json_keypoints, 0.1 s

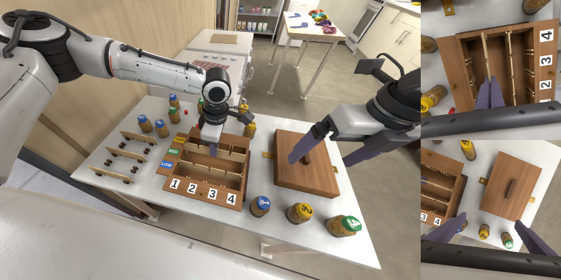R 397 -199 188, 11 2 -99, 21 -98 0, 128. L 429 82 70, 0 0 -100, -100 0 0, 3. Base. Head 15 51. Camera 143 19 501, 61 16 -78, 26 -97 0
{"right": {"points": [384.7, -201.7, 307.3, 382.2, -126.7, 188.0, 412.6, -271.6, 188.0]}, "left": {"points": [429.4, 82.0, 189.7, 417.8, 82.0, 69.7, 441.0, 81.9, 69.7]}, "base": [0.0, 0.0, 0.000], "head": [0.260, 0.892]}

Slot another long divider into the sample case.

{"right": {"points": [384.8, -201.8, 307.0, 382.3, -126.8, 187.7, 412.7, -271.6, 187.8]}, "left": {"points": [429.3, 82.3, 161.5, 419.4, 82.2, 41.5, 439.6, 82.2, 41.5]}, "base": [-0.2, 0.1, 0.000], "head": [0.259, 0.891]}
